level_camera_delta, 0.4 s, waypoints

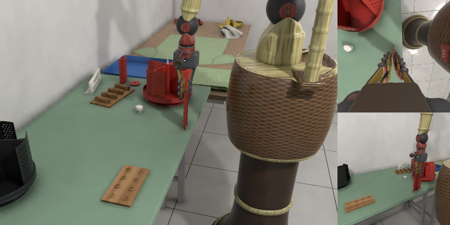R 72 573 1263, 0 100 -1, 95 0 -31, 14. Base. Camera 699, 0 46 89, 100 -1 0

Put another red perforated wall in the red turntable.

R501500501500500500486 B500500500
